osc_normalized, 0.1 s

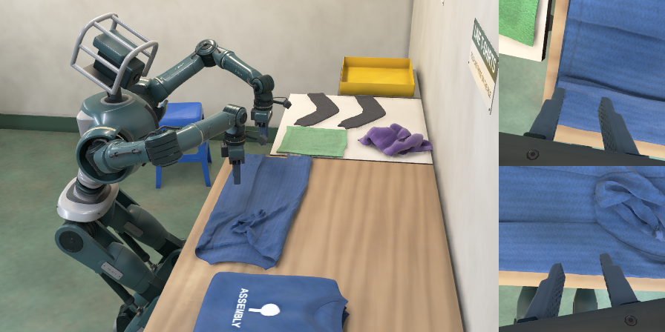R 434 -142 921, -1 2 -100, 18 -98 -2, 42. L 495 200 895, 0 -1 -100, -9 -100 1, 40. Base. Camera 662 -1841 1836, -10 88 -46, 100 10 -2

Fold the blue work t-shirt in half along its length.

[0.010, -0.045, -0.005, 0.001, 0.004, 0.095, 0.24, 0.000, 0.000, 0.000, 0.000, 0.000, 0.000, 0.28, 0.000, 0.000, 0.000]
